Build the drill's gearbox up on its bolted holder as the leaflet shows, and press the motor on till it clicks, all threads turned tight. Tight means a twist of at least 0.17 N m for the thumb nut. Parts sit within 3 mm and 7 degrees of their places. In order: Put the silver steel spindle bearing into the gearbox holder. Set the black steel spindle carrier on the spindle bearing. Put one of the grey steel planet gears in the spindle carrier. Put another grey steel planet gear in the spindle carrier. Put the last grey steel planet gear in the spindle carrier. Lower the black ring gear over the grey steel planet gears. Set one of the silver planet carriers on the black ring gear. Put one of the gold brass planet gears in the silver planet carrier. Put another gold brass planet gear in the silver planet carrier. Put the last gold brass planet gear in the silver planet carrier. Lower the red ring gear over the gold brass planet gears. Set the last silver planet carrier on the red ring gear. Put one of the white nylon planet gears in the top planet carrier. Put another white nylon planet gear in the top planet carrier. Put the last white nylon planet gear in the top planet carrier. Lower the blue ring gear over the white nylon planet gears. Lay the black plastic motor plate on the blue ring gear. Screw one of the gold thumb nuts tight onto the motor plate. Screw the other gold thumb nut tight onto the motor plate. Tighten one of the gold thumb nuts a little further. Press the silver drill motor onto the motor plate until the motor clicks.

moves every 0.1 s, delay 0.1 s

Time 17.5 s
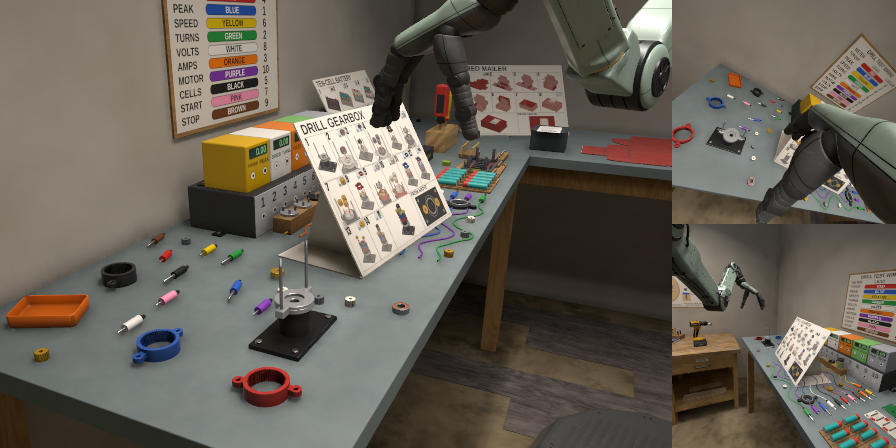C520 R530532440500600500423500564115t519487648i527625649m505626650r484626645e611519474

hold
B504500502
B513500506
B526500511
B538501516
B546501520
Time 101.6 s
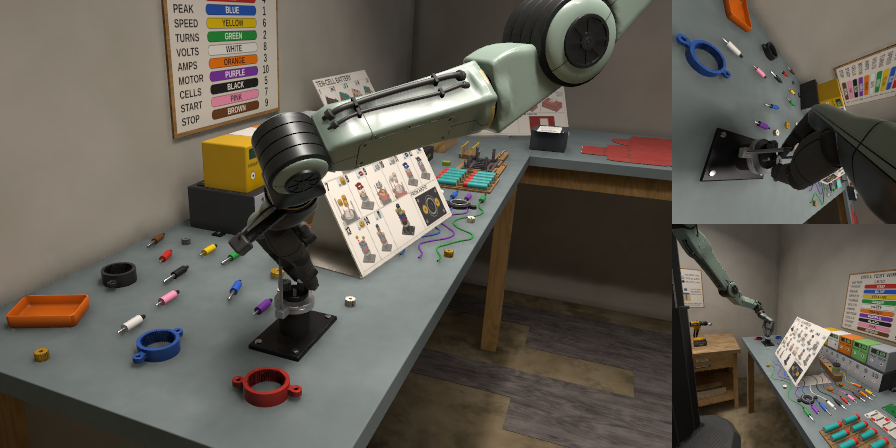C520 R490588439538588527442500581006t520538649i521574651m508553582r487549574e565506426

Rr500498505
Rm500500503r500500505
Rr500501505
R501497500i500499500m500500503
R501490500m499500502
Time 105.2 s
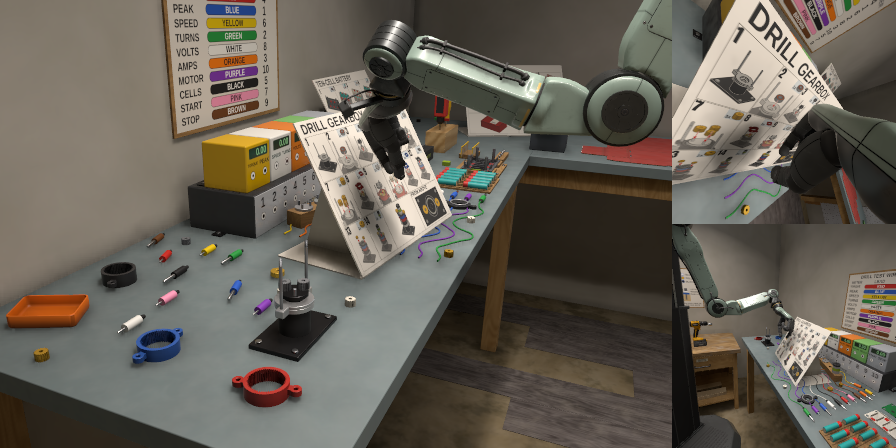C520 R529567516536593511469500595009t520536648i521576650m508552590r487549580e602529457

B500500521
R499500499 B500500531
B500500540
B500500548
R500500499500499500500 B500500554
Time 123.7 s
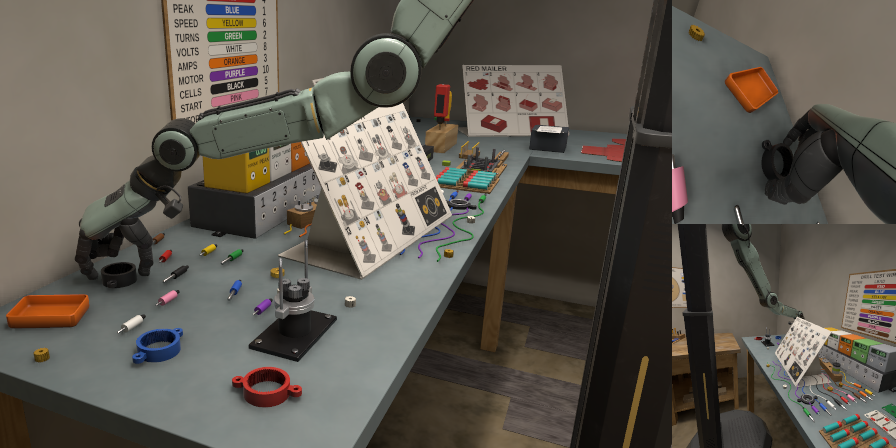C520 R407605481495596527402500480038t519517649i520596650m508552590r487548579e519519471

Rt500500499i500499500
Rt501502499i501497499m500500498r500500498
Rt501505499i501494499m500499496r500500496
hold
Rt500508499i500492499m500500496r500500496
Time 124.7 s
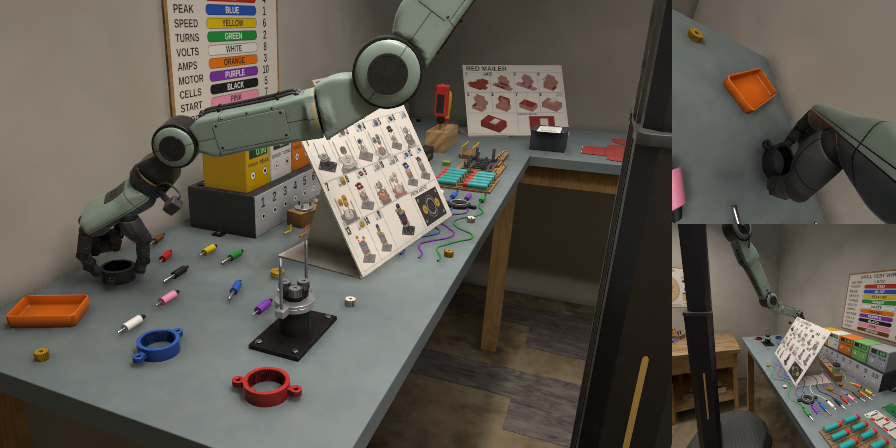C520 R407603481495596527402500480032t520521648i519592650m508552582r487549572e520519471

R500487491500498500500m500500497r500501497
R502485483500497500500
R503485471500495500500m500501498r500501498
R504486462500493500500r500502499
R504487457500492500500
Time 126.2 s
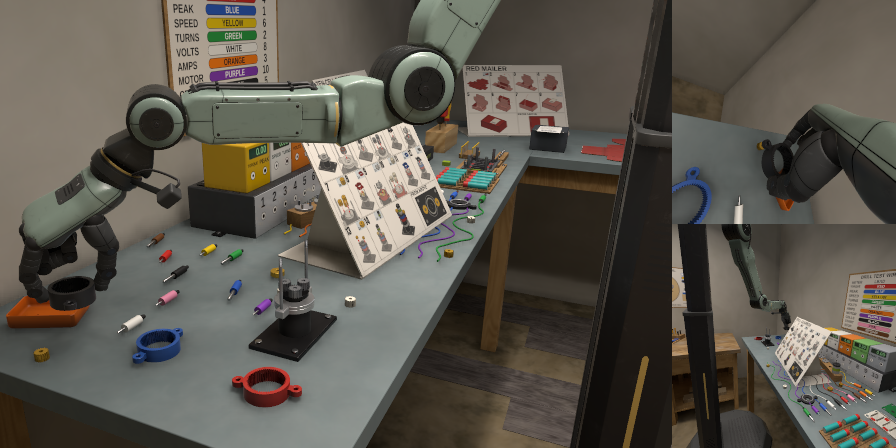C520 R412587425486596524414500450033t520520648i520592650m508554576r487552568e527522454

hold
hold
R500500501499500500500
hold
hold
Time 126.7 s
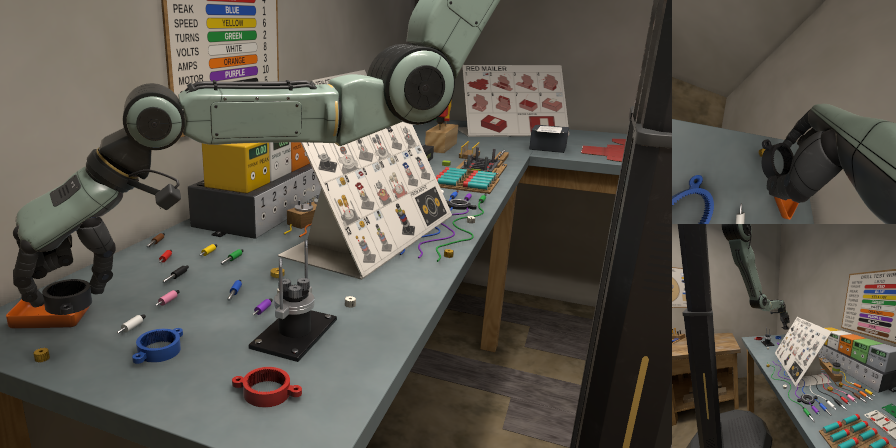C520 R413586423485596524415500448033t520520648i520592650m508554576r487552568e526522453

hold
B495500494
B486500484
R502498500 B476501474
R503496500 B468501464
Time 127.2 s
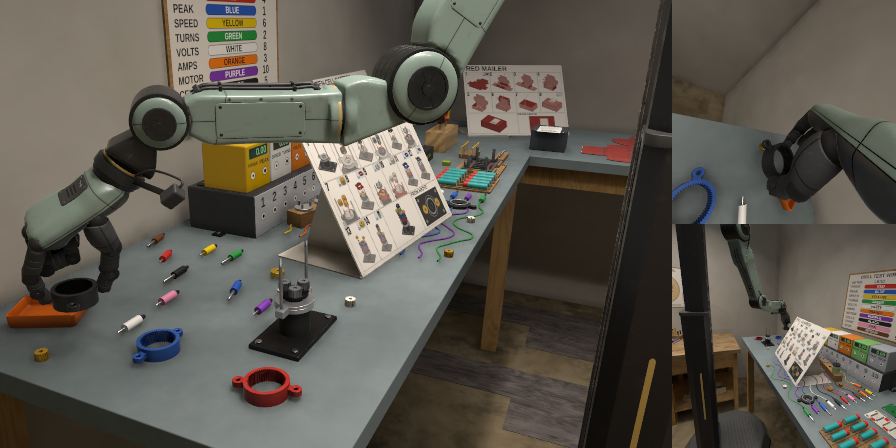C520 R415587427487596524413500451033t520520648i520592650m508554576r487552568e529522453

B460502456
R502498500 B453502449
R501500501 B449502444
B447503440
B445503438
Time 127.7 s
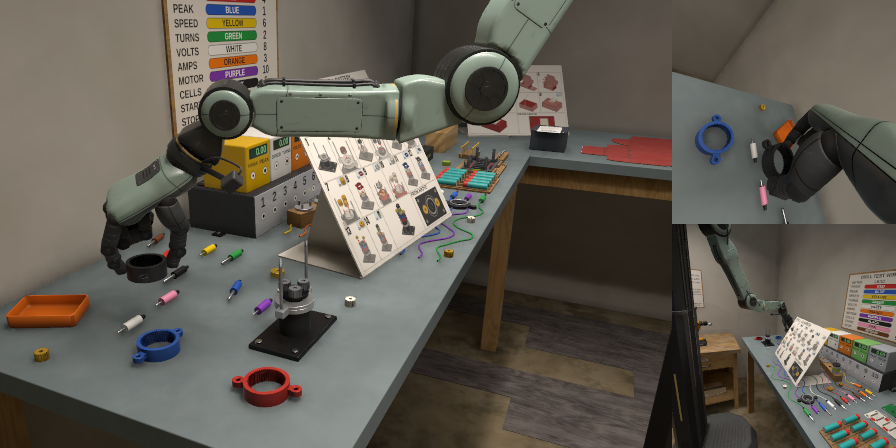C520 R437586452492596527404500471033t520520648i520592650m508554576r487552568e555522453

B445503441
B448503443
B453503447
R499500500t499508499 B458502455
B465501464
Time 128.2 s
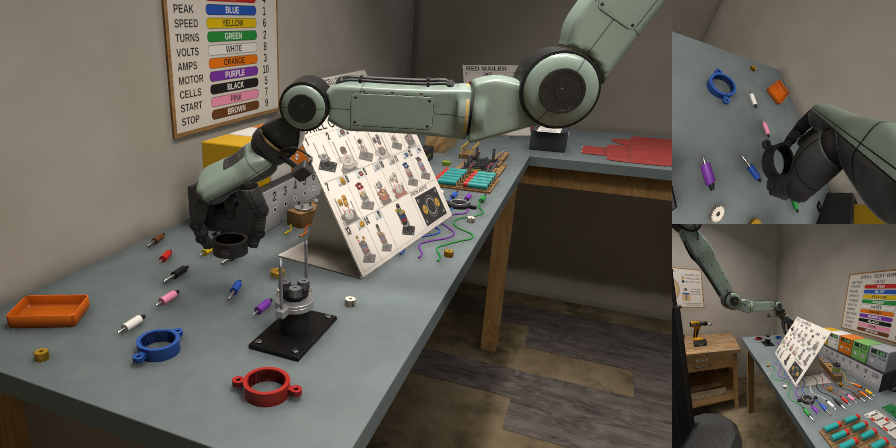C520 R461586471497596528400500490033t520520648i520592650m508554576r487552568e575522449

B474501472
R499500500 B484501481
R498501500 B493501492
R498501500
hold
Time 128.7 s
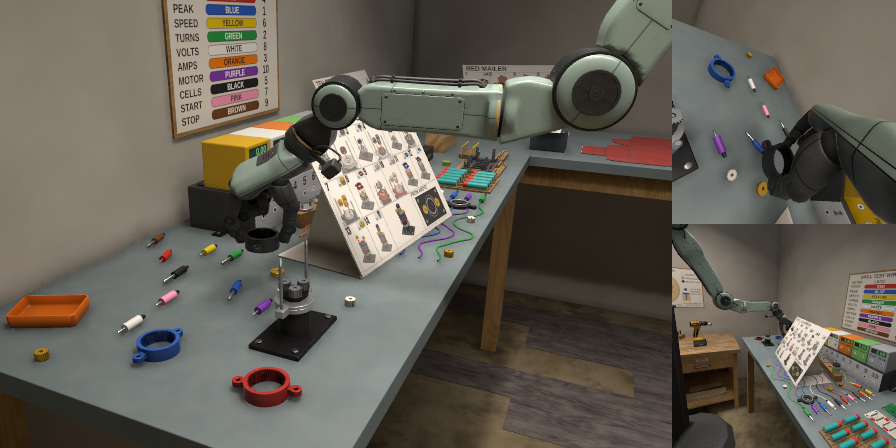C520 R471586475499596528400500498033t519520648i520592650m508554576r487552568e585522445

hold
hold
hold
hold
hold
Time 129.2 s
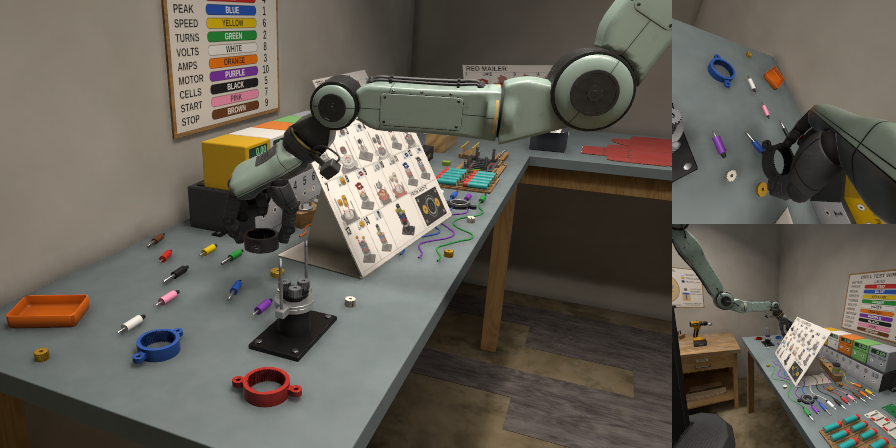C520 R471586475499596528400500498033t519520648i520592650m508554576r487552568e585522445

R498496491500502500500 B500500500
R497490480500503500500
R497484468500505500500
R499481461500507500500
R505480457500508500500
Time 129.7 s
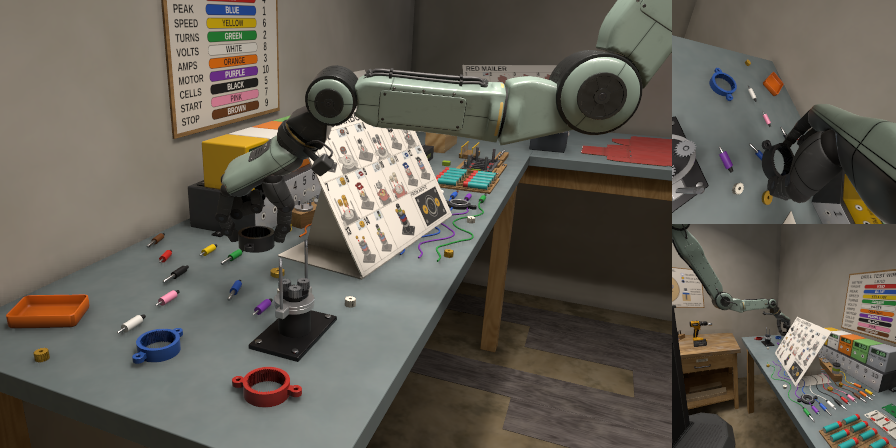C520 R470581465501596528400500504033t518520648i520592650m508554576r487552568e585522441

R511479456500508500500
R518480458500508500500
R524482463500508499500
R525487471500507499500
R523493478500505499500
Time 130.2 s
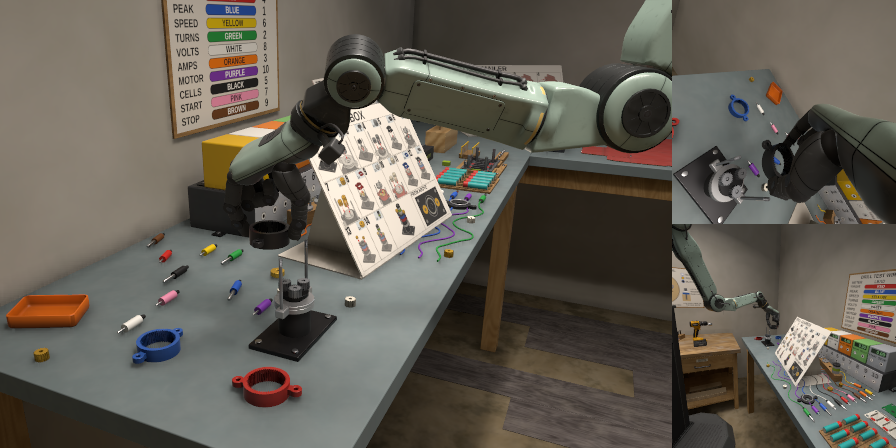C520 R479571443504596527402499519033t518520648i520592650m508554576r487552568e591526432

R518500485500504499500
R513504491500503499500
R507504496
Rt502508499
hold
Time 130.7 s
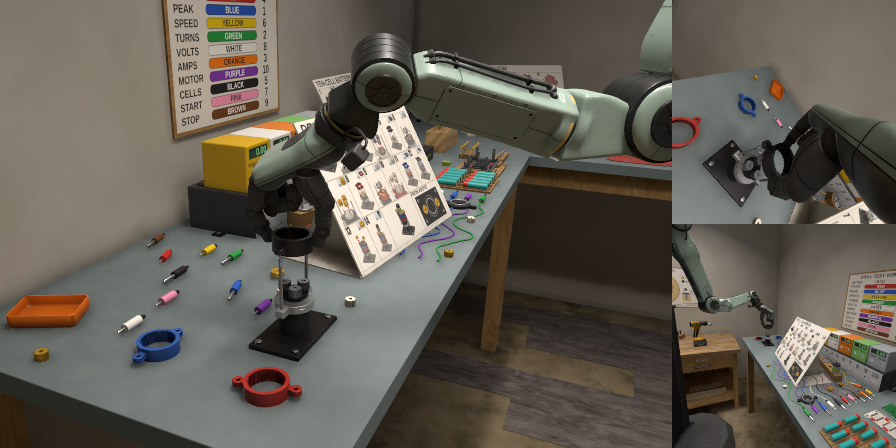C520 R486571437506596527403499525033t518520648i520592650m508554576r487552568e598528429

R501499500
hold
R501500500
R501503499500499500500t499508499
R502507499499498500500
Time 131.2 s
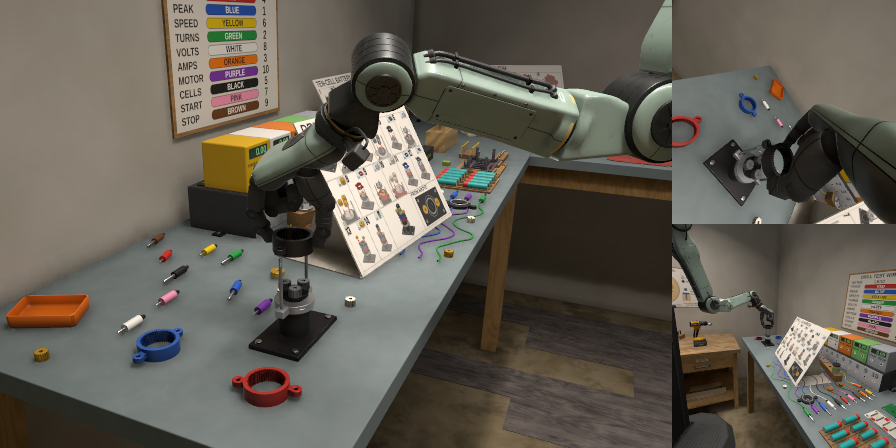C520 R487572437506596527403500525033t520520648i520592650m508554576r487552568e598528429

R502508500
R501509500500499500500
R500514500
R500520499
R501523499
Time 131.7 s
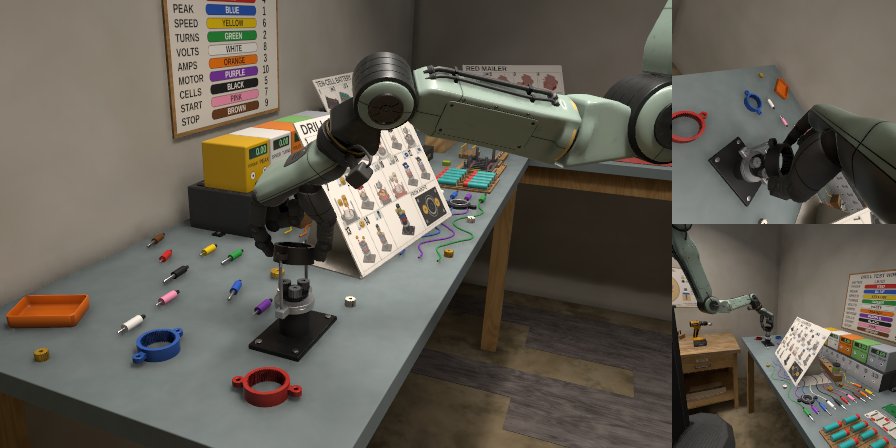C520 R487579437506596527403500523033t518521648i519592650m508554576r487552568e599529429

R501525500
R500523501t502507500i501493500
R502528500i500496500
R503529500
hold
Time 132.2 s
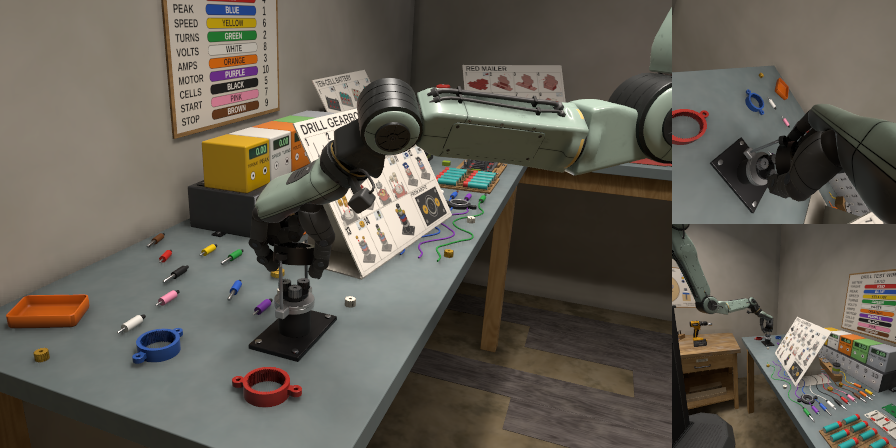C520 R486582437500596527403494523027t520523649i520585650m509553575r487552568e600529429

Rt500507499
hold
Rt500505499
R504522500t500502500i500499500m500500501
R504515500t500499500i500501500m500500499
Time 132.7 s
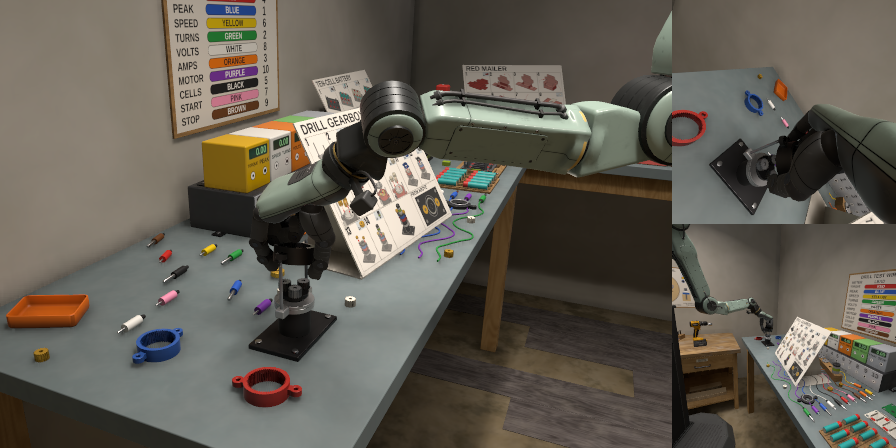C520 R486583437500596528403493523027t520523648i520585650m509553575r487552568e601529429

R503509501m500500499
R503503501t500499500i500501500
R503500500t500499500i500501500
R503499500t500497500i500503500
R502499500t500494500i500508500m500498504r500498503
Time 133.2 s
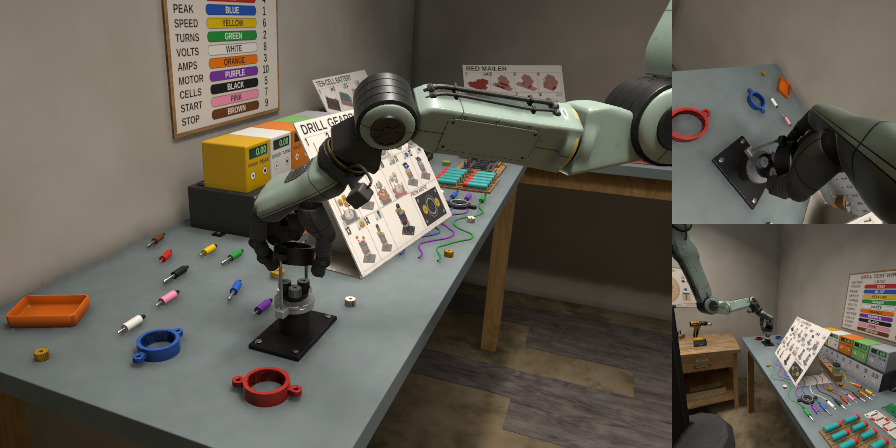C520 R487582436505596527403499522032t520520649i520589650m509553574r487552568e600529429

Rt500491500i500513500m499499509r500499506
Rt500490500i500516500m499499510r500499506
Rt500494500i500509500m499501514r500499507
R499499500i500502500m499502511r500498505
R500497500m499501508r500498505
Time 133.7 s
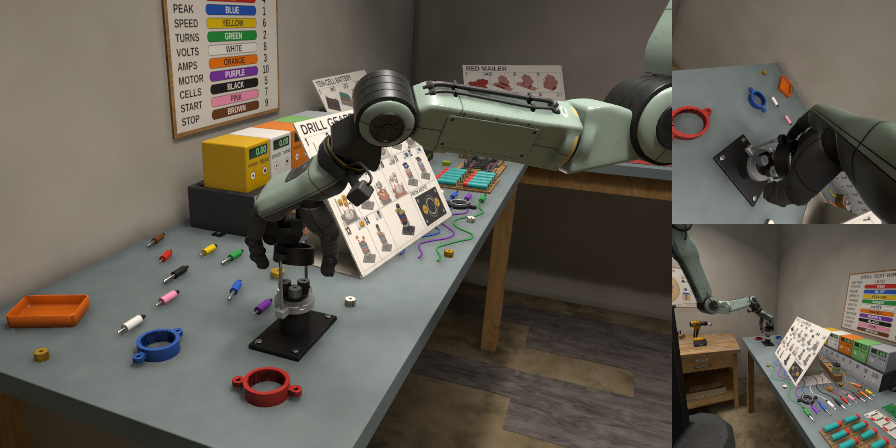C520 R487582437506596527403500522049t520510649i520605650m508552588r487550576e600529429

R500492500t499500500m500501503
R500486500m500500498
R500479500
R500476500
R500474500
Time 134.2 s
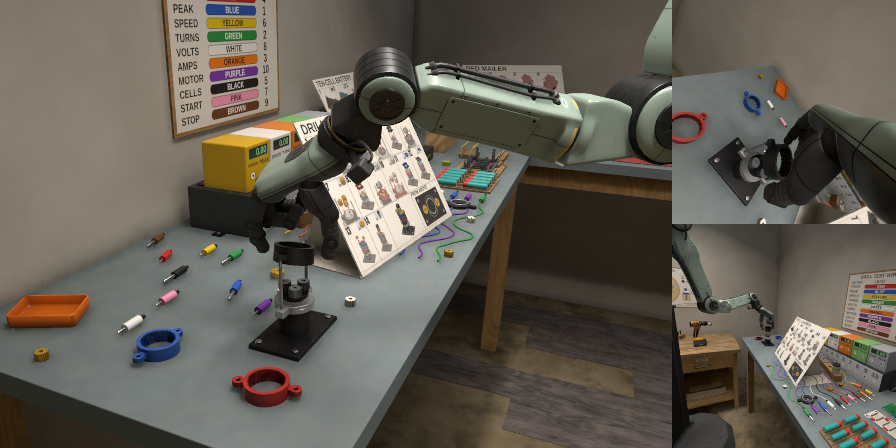C520 R487574437506596527403500522049t519509649i520603650m507553591r487548579e599529429

R500475500m500500499
R500485500
hold
hold
hold
hold
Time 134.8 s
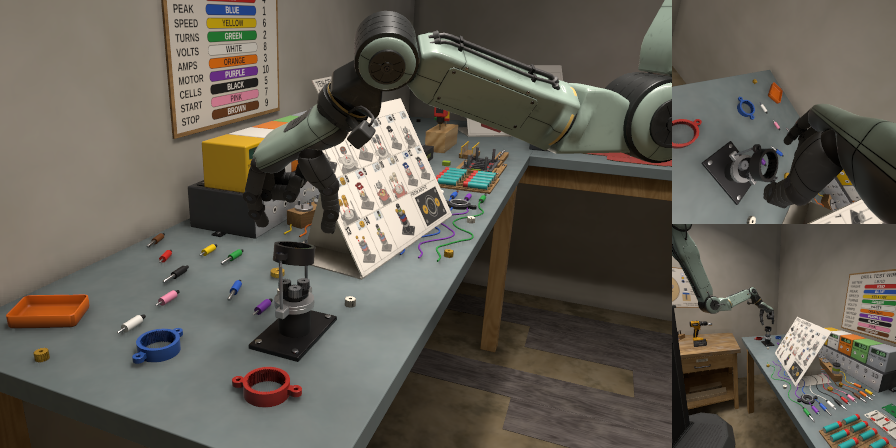C520 R487566437506596527403500522049t519509649i520603650m507553590r487548579e598528429

Rt500499500i500501500m500500501
Rt500495501i502507501m500501513
Rt500487501i506515501m499517541
Rt500481499i508515500m499543555
Rt500483498i507513499m501568544
Ri506508498m502550520
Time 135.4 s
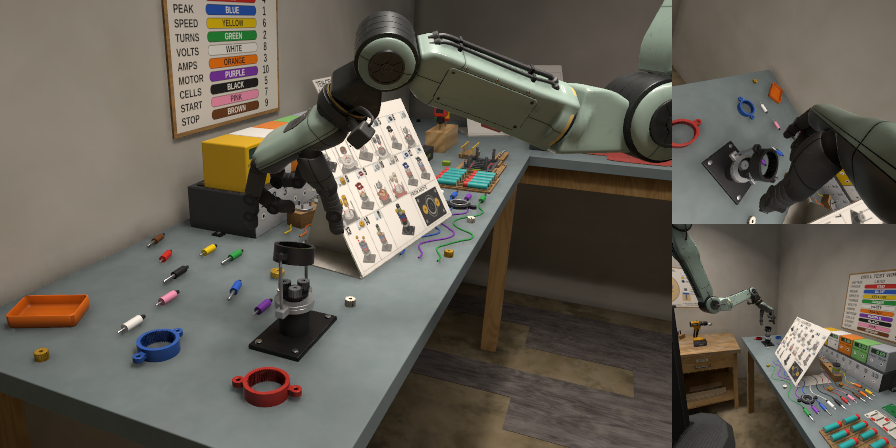C520 R487566437506596527403500522085t519494649i526618651m506579640r487548579e598528429

Rm502530502
Rm501513500
Rm500508500
R500500501499500500500t500507501i500494501m500493500
R500501501498500501500t500511501i500490501m500488500
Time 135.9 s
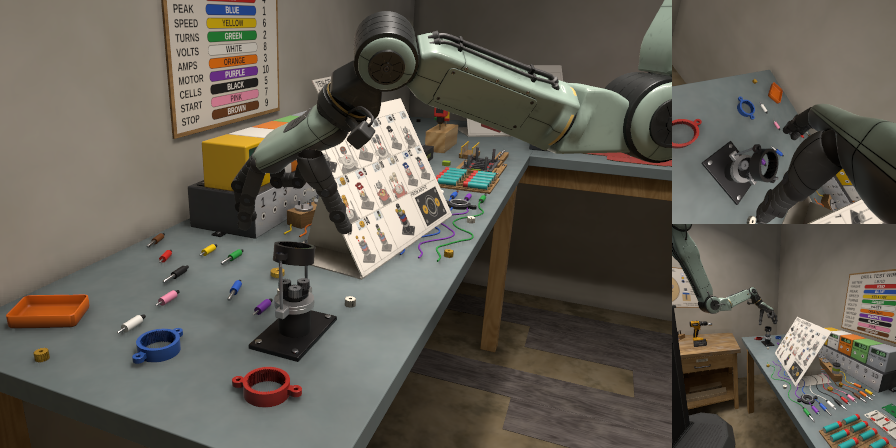C520 R487566436506596526403500522115t519487647i531625649m508625650r487548579e598528429

R501502501497501502500t500513501i500488501m500489500
R501502502496501502500t500511500i500489500m500492500
R501502502495500502500t500511500i500490500
R500502502496500502500t500505500i500496500m500495500
R500502501496501502500t500505500i500496500m500495500
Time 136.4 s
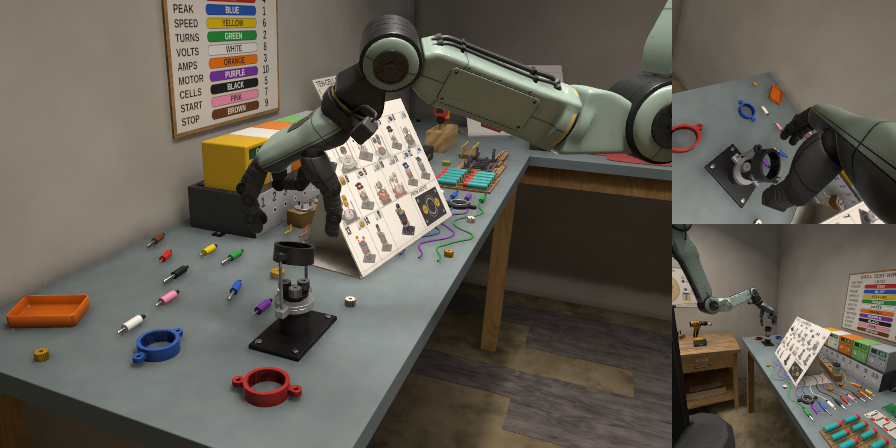C520 R487567437503598520403499523083t519505649i531607650m508609650r487548579e599529430

R500502501496501502500t500501500i500501500m500499500
R500502501496500502500t500505500i500498500m500499500r500500499
R500502502496500502500t501500500i500499500m500499500r500500501
R501503501496501501500t500501500i499500500m500499500
R501503501496501501500t500504500i500498500m500496500r500500499
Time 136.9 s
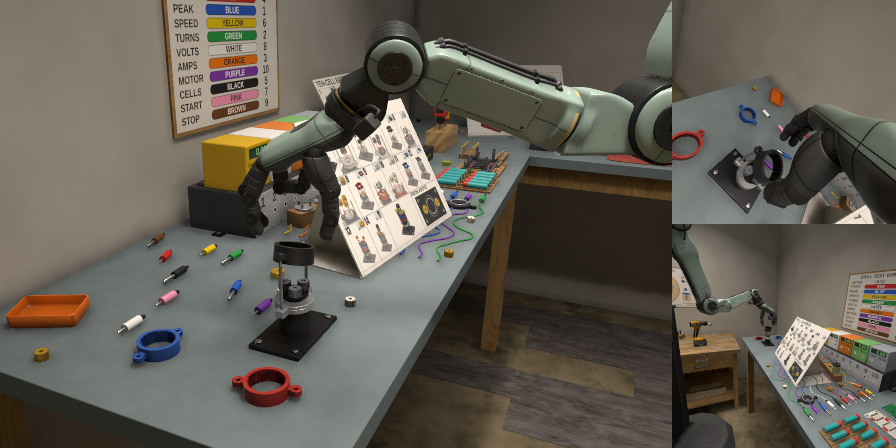C520 R487568437500599511403497525077t520509649i531605650m508606650r487548580e602530432

R500504501497500502500t500499500m500498500r500501500
R500507501498500502500t500503500r500500499
R501510501498500501500t500498500r500500501
R500511500
R500511500
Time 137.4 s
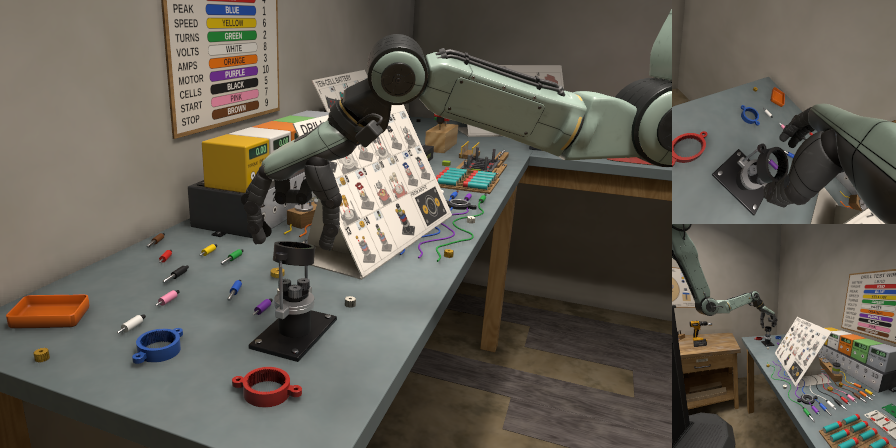C520 R487572438498600507403496525074t520510649i531604650m508604650r487548580e604530433

R500511500
R500508500
R501504500
hold
R500500500
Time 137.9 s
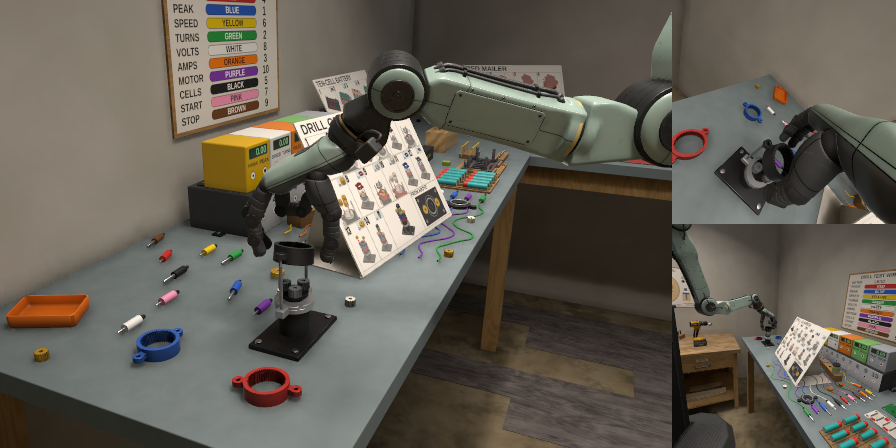C520 R487576437498600507403496525075t519509649i531604650m508604650r487548580e604530433

hold
Rt500503500i500498500m500497500
Rt500506500i500494500m500493500
Rt500510500i500491500m500490500
Rt500511500i500489500m500489500
Rt500510500i500489500m500489500
